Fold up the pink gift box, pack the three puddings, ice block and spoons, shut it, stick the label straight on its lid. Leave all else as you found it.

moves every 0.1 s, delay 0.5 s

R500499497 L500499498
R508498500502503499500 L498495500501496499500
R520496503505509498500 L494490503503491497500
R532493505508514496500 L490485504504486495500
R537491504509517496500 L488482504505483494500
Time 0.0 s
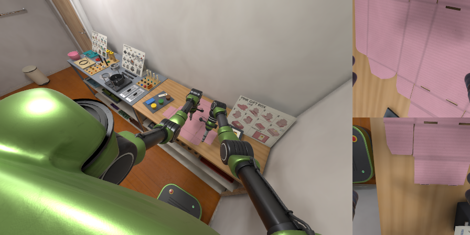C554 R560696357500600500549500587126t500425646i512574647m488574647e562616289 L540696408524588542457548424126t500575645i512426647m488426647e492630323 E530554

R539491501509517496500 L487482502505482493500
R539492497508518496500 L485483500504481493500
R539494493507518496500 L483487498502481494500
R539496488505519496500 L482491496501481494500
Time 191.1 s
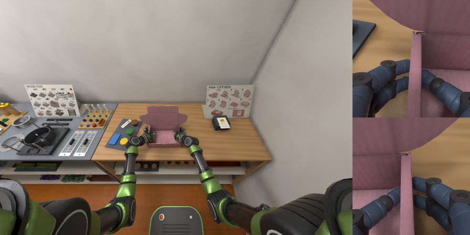C548 R509696391501555583600492504004t500485644i512507646m488506645e551654263 L447696389493557582600508503005t500516644i512493645m488494645e445656257 E500548

Rt500498500i500502500m500502500 Lt500502500i500497500m500497500
R500497496t500497500i500503500m500503500 L503497498506501501500t500503500i500496500m500496500
R497489491503501500500t500494500i500509500m500509500 L504488495t500506500i500491500m500491500
R496477486501502500500t500484500i500518500m500519500 L505475492503502501500t500516501i500481501m500480501
R497464484497502503500t500488501 L504462489499501498500t500523501i500475501m500473501
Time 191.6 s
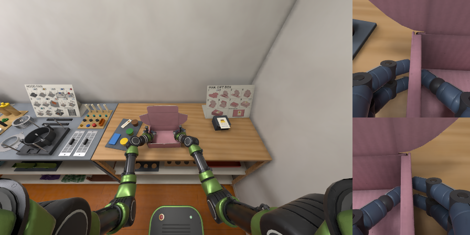C548 R509696391501555583600492504006t500484645i512508647m488506646e551654263 L447696389492557582600509504006t500516644i512493646m488494645e445656257 E500548

R500458484494501506500t500495501i500511500 L502458487495501495500t500519501i500477501m500476501
R502460487493501507500t500501500m500506500 L501460487493500493500t500509500
R508467488494501506500 L501468488494500494500m500492500
R520478485496502504500 L502480488496501496500
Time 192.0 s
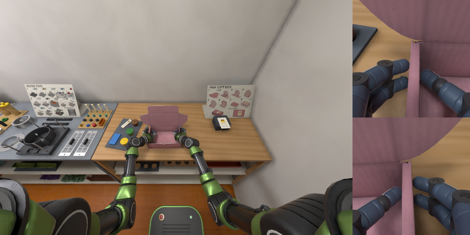C548 R510694390501552585600493503014t500480645i512512647m488510646e552655260 L448695388492553584599510503014t500520645i512488646m488490645e446656254 E500548

R536485480498504503500 L503490486498502498500
R550490475499506502500 L505495483499503500500
R558490472499507501500 L506497480499504500500
R562490470499508500500 L507497477499505501500
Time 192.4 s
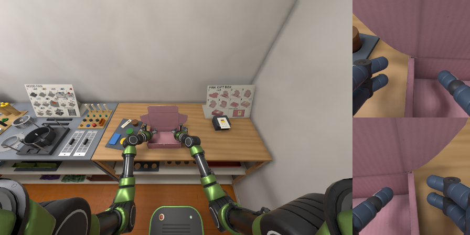C548 R509682385500556583600499501040t500470646i512527647m488527646e553656257 L449682384495556583600506502062t500542646i512463647m488463647e446656253 E500548

R563490470498508500500 L507498476499505501500
R563490470498508500500 L507497475499505501500
R563490470498508501500 L507498474498505500500
R563490470499508501500 L507497473498506500500
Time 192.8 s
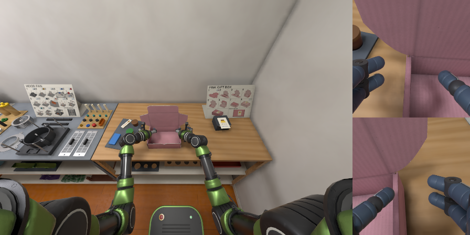C548 R519676379500560580600503497040t500471645i512528647m488528646e556657250 L450677380499559580600502500065t500542646i512460647m488460647e446657250 E500548

R563490470499508500500 L507497473498506500500
R563490470499508500500 L507497473498506501500
R563490469499508500500 L507497473498506501500
R564490470498508500500 L507497473498505501500
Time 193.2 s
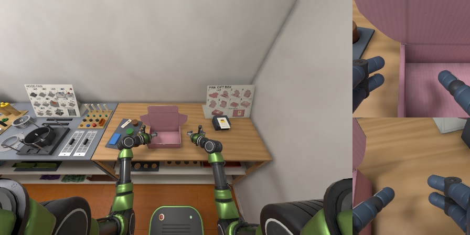C548 R540673370506561579599504489040t500471645i512528647m488528646e558657239 L452676372503560580600503494065t500542646i512460647m488460647e447657245 E500548

R564490470498508500500 L508497474499505501500
R564490470498509500500 L508498474499505500500
R563490470499509501500 L507497474499506500500
R563490470498509501500 L507497473498506500500
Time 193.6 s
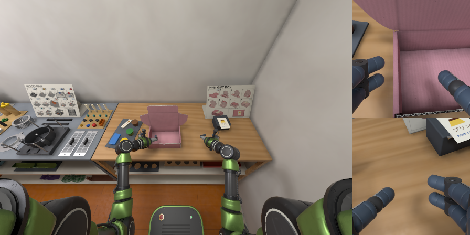C548 R561669360512563577598505480040t500471645i512528647m488528646e556656231 L455675363508562578599503487065t500542646i512460647m488460647e448657239 E500548

R564490470498508500500 L506497474498506501500
R564489470498508500500 L507497476498505501500
R564490470498508500500 L506497478499504501500
R563490470498508500500 L505498481499504500500
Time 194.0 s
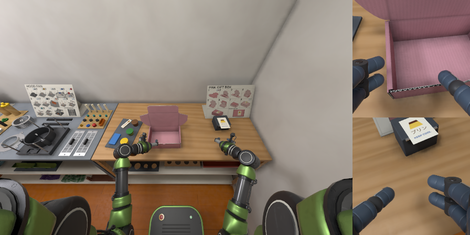C548 R582666350519564575596505472040t500471645i512528647m488528646e552656230 L458675355512563576598504481065t500542646i512460647m488460647e449657233 E500548

R559491472498507500500 L504498483499503500500
R551492476499506500500 L503499487499503500500
R538494482499505500500 L503499490
R522496489 L501499494
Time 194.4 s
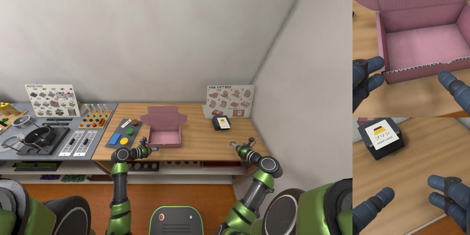C548 R604663340524565572593506463040t500471645i512528647m488528646e551657234 L460674346517565574597504475065t500542646i512460647m488460647e450656227 E500548

hold
hold
hold
hold
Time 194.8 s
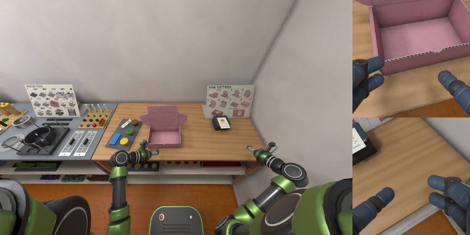C548 R623660331529567568590505456040t500471645i512528647m488528646e557657241 L462673341519566573596504471065t500542646i512460647m488460647e451655223 E500548

hold
L500499498
R499499499 L499499497
hold
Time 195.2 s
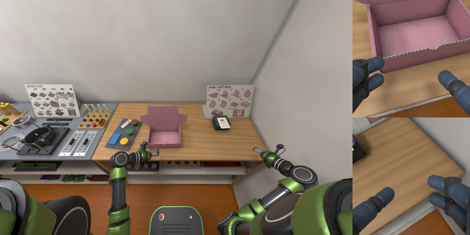C548 R629659328531567567588505454040t500471645i512528647m488528646e559657243 L462673339520566572595504470065t500542646i512460647m488460647e451655222 E500548

hold
R499499499
hold
hold
B500502500
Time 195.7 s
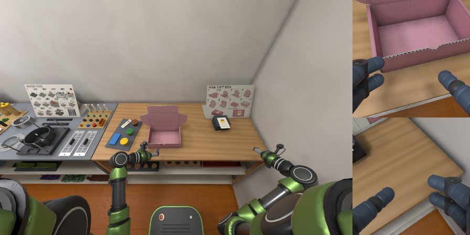C548 R629659328532567567588505453040t500471645i512528647m488528646e559657243 L462673339520566572595504470065t500542646i512460647m488460647e451655222 E500548

B502509500
B505521501
B509535501
B511547501
B513555501
B514560502
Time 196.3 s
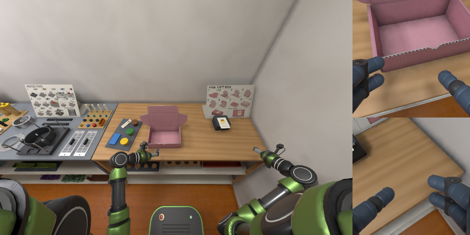C548 R629659328531567567588505453040t500471645i512528647m488528646e559657243 L462673339520566572595504470065t500542646i512460647m488460647e451655222 E500548

B515562502
B515561502
B514557501
L501499499 B512549501
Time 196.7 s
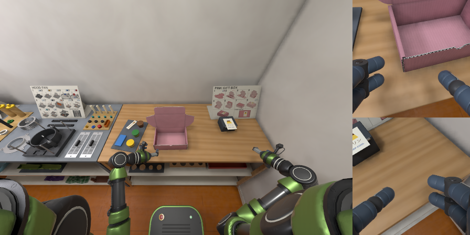C548 R628659329531567567588505454040t500471645i512528647m488528646e560657242 L460673339520566572595504470065t500542646i512460647m488460647e453655221 E500548

B509539501
B506526501
B503512500
hold
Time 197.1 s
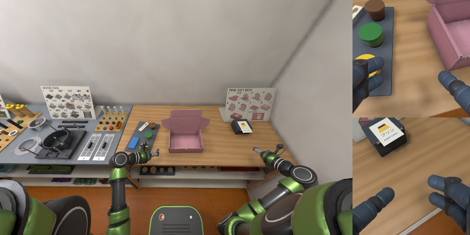C548 R629659328532567567588505453040t500471645i512528647m488528646e563657242 L462673339520566572595504470065t500542646i512460647m488460647e455655221 E500548

hold
hold
hold
hold
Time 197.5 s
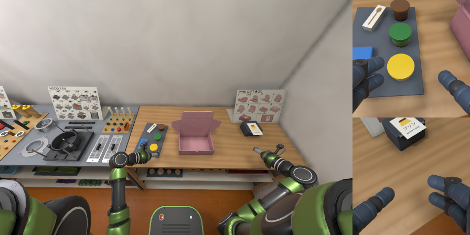C548 R630658328532567567588504453040t500471645i512528647m488528646e562657242 L463673338520566572595504470065t500542646i512460647m488460647e454655221 E500548

hold
hold
hold
L500499500502502505500t500502500i500497500m500497500
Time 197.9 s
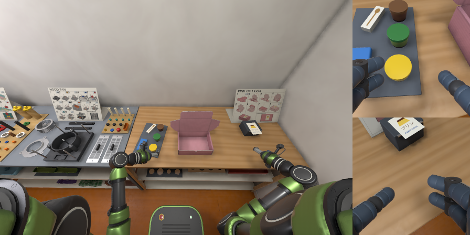C548 R628659328531567567588505453040t500471645i512528647m488528646e558657243 L461673339520566572595504470065t500542646i512460647m488460647e450655222 E500548

L499500502503505511500t500503500i500496500
L498500503505508516500
L497500504505509519500
L497500505506510521500
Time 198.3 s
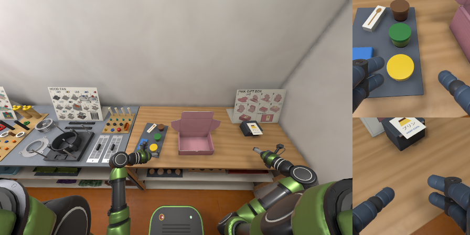C548 R629659328532567567588505453040t500471645i512528647m488528646e559657242 L462673339520566572595504470065t500542646i512460647m488460647e452655222 E500548

L497500505506511522500
L496500505507512521500
L495501505506513520500
L494501505506514519500
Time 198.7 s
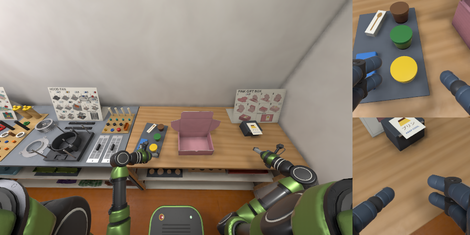C548 R629659328532567567588505453040t500471645i512528647m488528646e559657243 L461673340516566574592517465070t500544646i512457647m488457647e451655223 E500548

L493501505506515518500
L492501505506517517500
L492501505505518517500
L491501505504518516500
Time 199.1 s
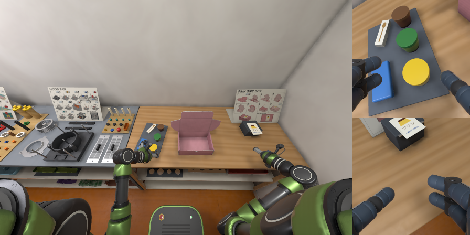C548 R629659328532567567588505453040t500471645i512528647m488528646e559657242 L460673342510563577580542456070t500544646i512456647m488457647e449656224 E500548

L491501505504519515500
L490502506504519514500
L490502505504520514500
L490502506504520514500
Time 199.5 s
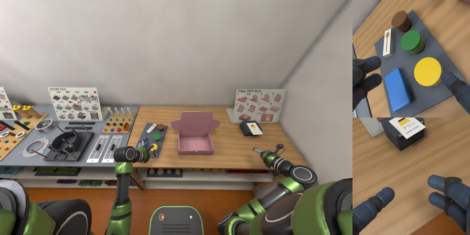C548 R629659328532567567588505453040t500471645i512528647m488528646e559657242 L458674344511560579560560447070t500544646i512456647m488457647e449656227 E500548

L490501505504520514500
L490502505503520514500
L490501505503520514500
L489501506504520514500
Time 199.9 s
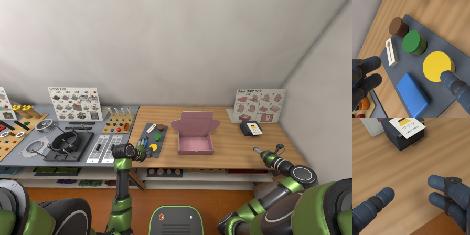C548 R629659328532567567588505453040t500471645i512528647m488528646e559657242 L455674346518559579535571439070t500544646i512456647m488457647e448657231 E500548

L489501506504520514500
L490502506504520514500
L490501506503520514500
L490501506503520514500
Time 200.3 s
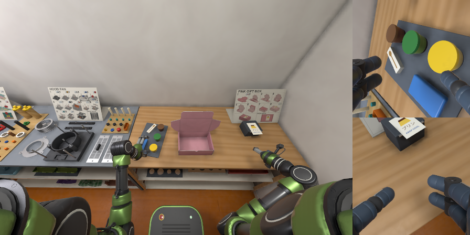C548 R629659328532567567588505453040t500471645i512528647m488528646e559657242 L452675348527559576508577437071t500544646i512456647m488457647e448657236 E500548

L490501506503520514500
L490502506504520514500
L490501506504520514500
L490502505503520514500
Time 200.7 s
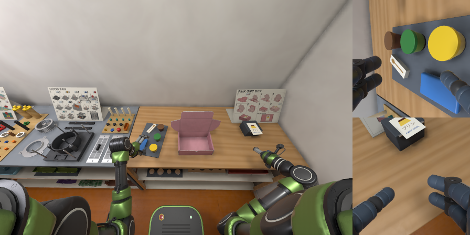C548 R629659328532567567588505453040t500471645i512528647m488528646e559657242 L449676350535561571480579442071t500544646i512456647m488457647e447657240 E500548

L491501506502520514500
L491501506500520514500
L492501507499520514500
L492500507497520515500
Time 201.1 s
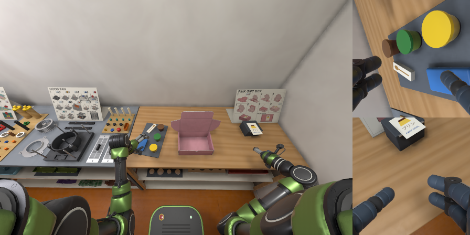C548 R629659328532567567588505453040t500471645i512528647m488528646e559657242 L446677352541565564455576453071t500544646i512456647m488457647e447657245 E500548

L493501506495519515500
L493500506493518515500
L494500507492517515500
L495500507490517515500
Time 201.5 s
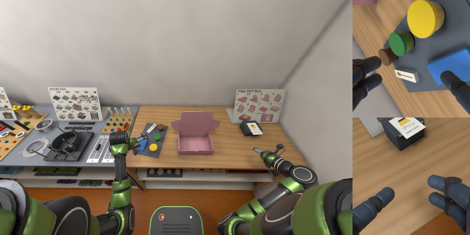C548 R629659328532567567588505453040t500471645i512528647m488528646e559657242 L443677354545571555434567467071t500544646i512456647m488457647e446657249 E500548

L496501506489516515500
L496501506488515515500
L497501506487514515500
L497501506486514515500
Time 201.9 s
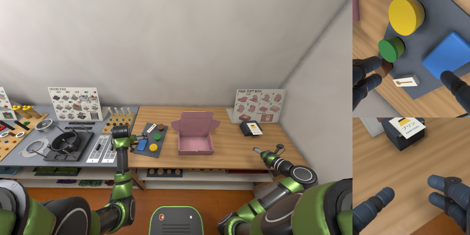C548 R629659328532567567588505453040t500471645i512528647m488528646e559657242 L440678356542581541417553481071t500544646i512456647m488457647e445656257 E500548

L498501506486514516500
L498501506486514516500
L498501506486514516500
L497501506486513515500
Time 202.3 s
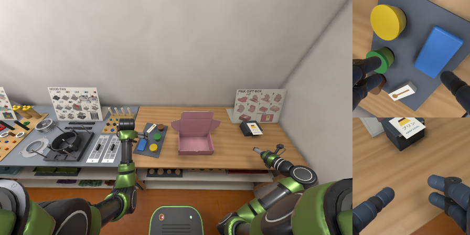C548 R629659328532567567588505453040t500471645i512528647m488528646e559657242 L439679358533592522407536491071t500544646i512456647m488457647e444653267 E500548

L498501506487513514500
L498501505489511513500
L498501503491509510500
L498500501494506507500
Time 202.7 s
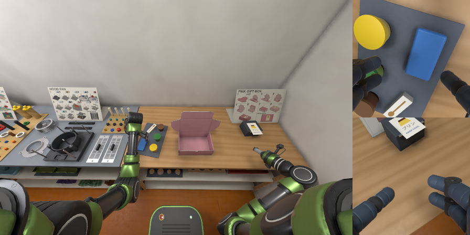C548 R629659328532567567588505453040t500471645i512528647m488528646e559657242 L438680360518598502402518503071t500544646i512456647m488457647e446650276 E500548

L499500500
hold
hold
hold
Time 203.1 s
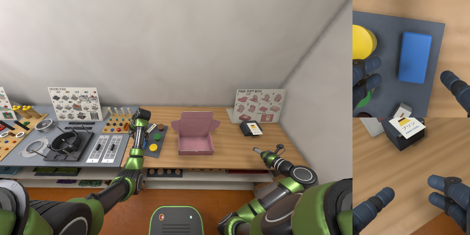C548 R629659328532567567588505453040t500471645i512528647m488528646e559657242 L436680362501599485401503516071t500544646i512456647m488457647e449647283 E500548

L499511498
L500522498
L500531497
L500532498
L499531498
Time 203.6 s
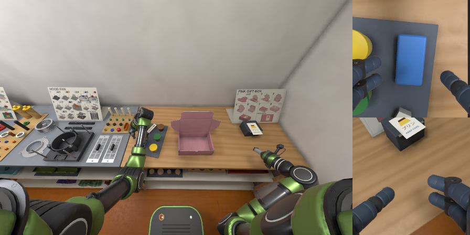C548 R629659328532567567588505453040t500471645i512528647m488528646e559657242 L436680362496598481402500519071t500544646i512456647m488457647e450646285 E500548

L499529498
L499526499
L500523499
L500515499
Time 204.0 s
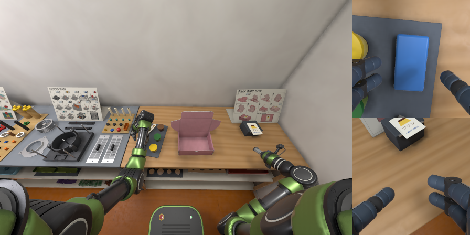C548 R629659328532567567588505453040t500471645i512528647m488528646e559657242 L436687362496598481402500519071t500544646i512456647m488457647e450646284 E500548

L500508499
hold
hold
hold
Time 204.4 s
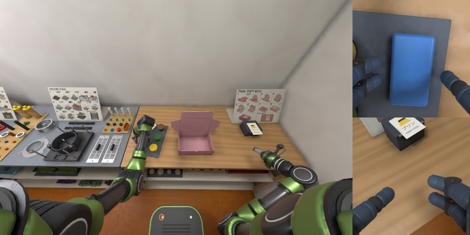C548 R629659328532567567588505453040t500471645i512528647m488528646e559657242 L436697362496598481402500519071t500544646i512456647m488457647e450647283 E500548

Lt500492500i500508500m500508500
Lt500488500i500511500m500512500
Lt500488500i500512500m500512500
Lt500489499i500511499m500512500
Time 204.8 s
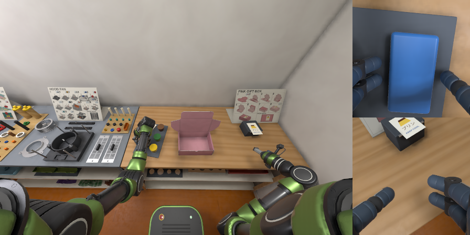C548 R629659328532567567588505453040t500471645i512528647m488528646e559657242 L436700362496598481402500519071t500544646i512456647m488457646e450647283 E500548

Lt500499499i500501499m500500501
Lt500495499i500504499m500502500
Lt500491498i500507498m500506499
Lt500488497i500509498m500508498
Lt500489498
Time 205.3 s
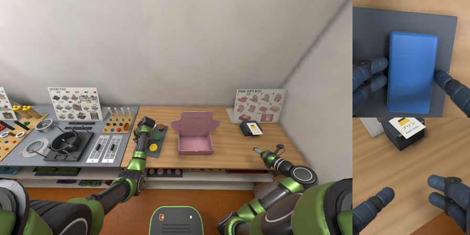C548 R629659328532567567588505453040t500471645i512528647m488528646e559657242 L436700362496598481402500519053t500535646i512465647m488465646e450647283 E500548

Lt500489498i500510499m500509499
L499492499
L499478499
L500462499501499500500
L502451499502499499500
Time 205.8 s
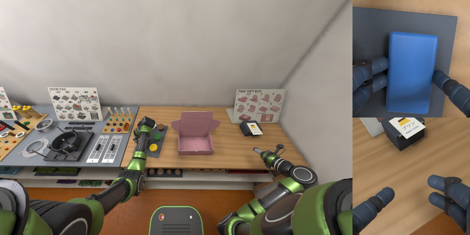C548 R629659328532567567588505453040t500471645i512528647m488528646e559657242 L436700362496598481402500519050t500533645i512465647m488465646e450647283 E500548

L507451499505497496500
L514459499509495492500
L520471499514492489500
L524482498516491487500
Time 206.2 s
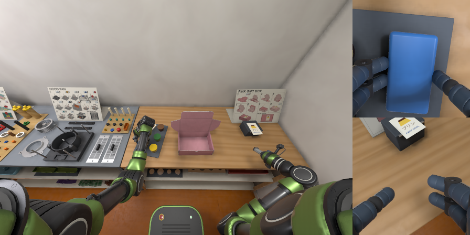C548 R629659328532567567588505453040t500471645i512528647m488528646e559657242 L436697362496598481402500519050t500533645i512466647m488466646e450647282 E500548

L525489498517490486500
L526492499517490486500
L526493499518490486500
L526494499518490486500
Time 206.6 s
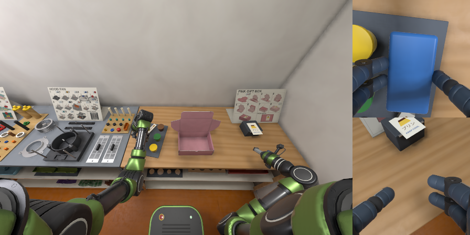C548 R629659328532567567588505453040t500471645i512528647m488528646e559657242 L439682362502599489401504515050t500533645i512466647m488466646e450647283 E500548

L525494498518490485500
L525494498517490485500
L525494498516488485500
L525495498515487486500
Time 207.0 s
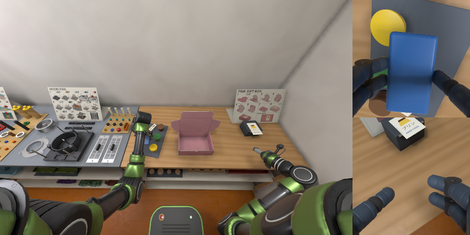C548 R629659328532567567588505453040t500471645i512528647m488528646e559657242 L448678363517598510402517506050t500533645i512466647m488466646e450650276 E500548

L524495498513485486500
L524495498512484486500
L523496498510483485500
L521496497507482485500
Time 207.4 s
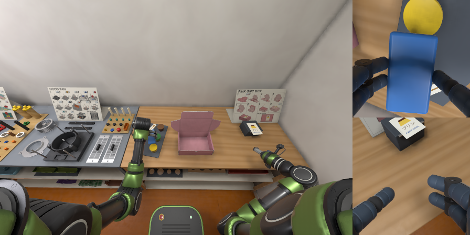C548 R629659328532567567588505453040t500471645i512528647m488528646e559657242 L457676363530590532405532500050t500533645i512466647m488466646e450653267 E500548

L519497497505481485500
L518497497503480486500
L516497497501480486500
L515497497499480486500
